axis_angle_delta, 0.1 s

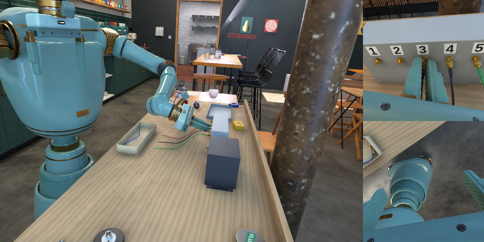R 385 -224 1161, 0 0 -100, 0 -100 0, 110. L 634 191 922, 84 41 -36, 31 -90 -32, 7. Base. Camera 947 -591 1255, -45 82 -35, 87 50 5

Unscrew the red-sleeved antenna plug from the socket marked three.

right position: 0.0 0.0 0.0; rotation: -0.80 0.60 -0.07 0.1
left position: -0.1 0.1 -0.2; rotation: -0.95 -0.32 0.02 28.5; gripper: 0.5
base: 0.0 0.0 0.0
